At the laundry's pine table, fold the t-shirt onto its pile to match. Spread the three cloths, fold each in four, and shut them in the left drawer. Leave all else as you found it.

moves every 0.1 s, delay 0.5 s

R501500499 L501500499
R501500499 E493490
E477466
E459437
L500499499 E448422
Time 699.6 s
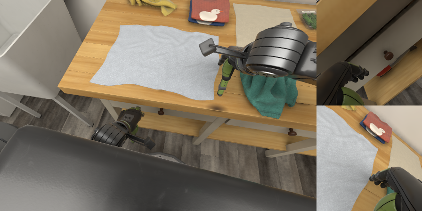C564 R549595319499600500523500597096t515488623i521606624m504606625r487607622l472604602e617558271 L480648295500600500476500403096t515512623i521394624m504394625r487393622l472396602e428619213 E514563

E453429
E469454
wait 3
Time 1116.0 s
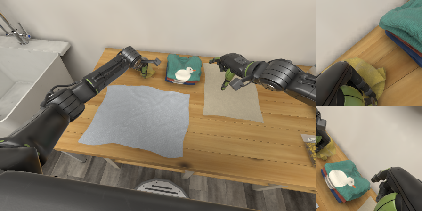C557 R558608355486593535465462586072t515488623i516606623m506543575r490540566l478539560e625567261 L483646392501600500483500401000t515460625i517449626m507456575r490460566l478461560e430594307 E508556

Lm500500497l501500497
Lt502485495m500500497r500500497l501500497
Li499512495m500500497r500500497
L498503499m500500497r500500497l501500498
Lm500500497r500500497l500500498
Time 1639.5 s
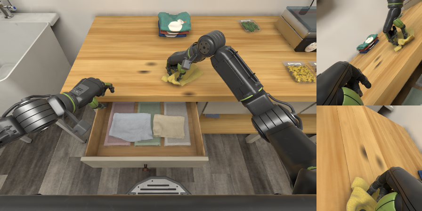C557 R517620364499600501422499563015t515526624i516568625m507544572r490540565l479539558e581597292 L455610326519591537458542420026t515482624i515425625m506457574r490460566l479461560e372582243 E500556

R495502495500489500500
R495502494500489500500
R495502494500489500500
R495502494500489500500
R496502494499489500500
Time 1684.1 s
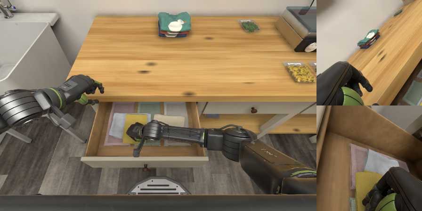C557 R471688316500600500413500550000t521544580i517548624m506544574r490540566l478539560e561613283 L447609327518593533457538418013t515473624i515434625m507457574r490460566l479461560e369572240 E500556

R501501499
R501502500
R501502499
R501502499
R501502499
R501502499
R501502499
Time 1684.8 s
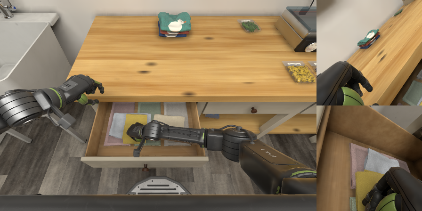C557 R471688316500600500413500550000t521544580i517548624m506544574r490540566l478539560e561613283 L447609327518593533457538418013t515473624i515434625m507457574r490460566l479461560e369572240 E500556

hold
hold
Ri500501500
hold
hold
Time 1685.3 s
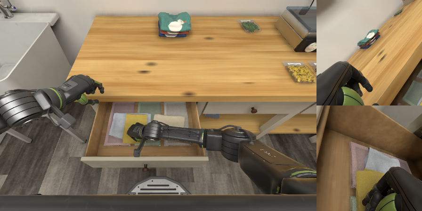C557 R471689317500600500413500550000t521544580i517547624m506544574r490540566l478539560e561613283 L447609327518593533457538418013t515473624i515434625m507457574r490460566l479461560e369572240 E500556

Ri500499500
R501501499i500498500
Ri499500500
R500501498i500501500
R500501498
R501502498i500502501
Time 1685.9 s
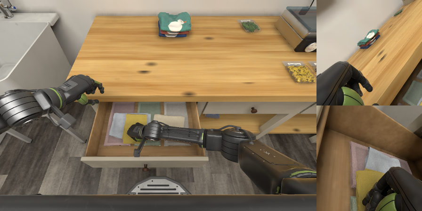C557 R471689317500600500413500550000t521544580i517548624m506544575r490540566l478539560e561613283 L447609327518593533457538418013t515473624i515434625m507457574r490460566l479461560e369572240 E500556

Ri500499500
Ri500501500
hold
Ri499503501
Ri499503501
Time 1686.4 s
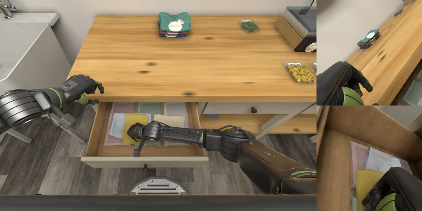C557 R471690317500600500413500550000t521544580i517547624m506544575r490540566l478539560e560613283 L447609327518593533457538418013t515473624i515434625m507457574r490460566l479461560e369572240 E500556

Ri499503501
Ri499503501
hold
hold
hold
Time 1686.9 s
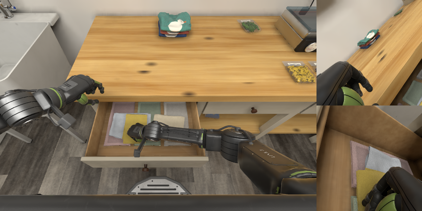C557 R471690317500600500413500550000t521544580i518546624m506544574r490540566l478539560e560613283 L447609327518593533457538418013t515473624i515434625m507457574r490460566l479461560e369572240 E500556

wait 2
R502500498
R504500498
R505501498
R507501499
R507501499
R507501498
R506501498i500499499
R505501498
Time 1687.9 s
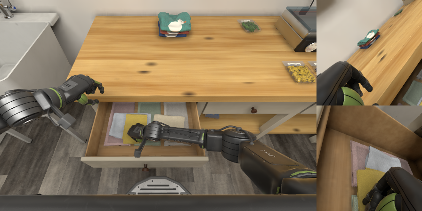C557 R472690316500600500413500550000t521544580i517549625m506544574r490540566l478539560e561613283 L447609327518593533457538418013t515473624i515434625m507457574r490460566l479461560e369572240 E500556

Ri500499499
Ri500499500
Ri500499500
Ri500498499
Ri500497499
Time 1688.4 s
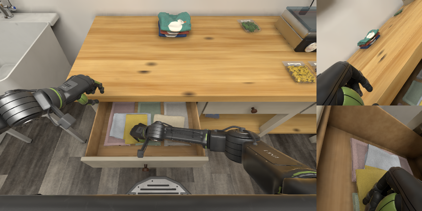C557 R475690316500600500413500550000t521544580i517549625m506544575r490540566l478539560e564613282 L447609327518593533457538418013t515473624i515434625m507457574r490460566l479461560e369572240 E500556

Ri500497499
Ri501496499
R500500499i501496498
R498500499i501496498
R496499499
R495499498
R495500498i499503502
R495500499i499506503
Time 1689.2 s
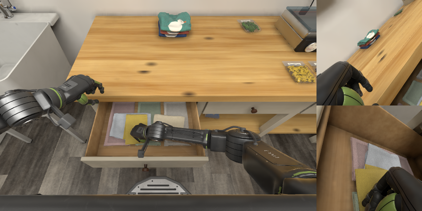C557 R475690316500600500413500550000t521544580i518544623m506544574r490540566l478539560e564613282 L447609327518593533457538418013t515473624i515434625m507457574r490460566l479461560e369572240 E500556

R495500499
R497500499i499504501
R498500499i499503501
Ri499503501
hold
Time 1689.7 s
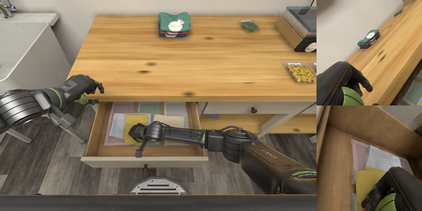C557 R473690316500600500413500550000t521544580i518543623m506544574r490540566l478539560e562614282 L447609327518593533457538418013t515473624i515434625m507457574r490460566l479461560e369572240 E500556

Ri499503501
hold
hold
hold
hold
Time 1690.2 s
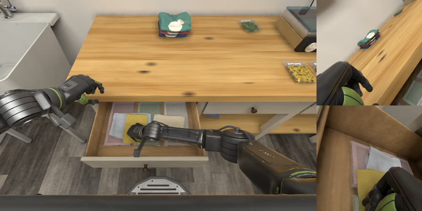C557 R471690317500600500413500550000t521544580i517548625m506544574r490540566l478539560e560614282 L447609327518593533457538418013t515473624i515434625m507457574r490460566l479461560e369572240 E500556

R500497498
R500494498
R501489499e501493509
R501487499i500499500
R501486499
R500488498
R499491499
R496495499
R493498500
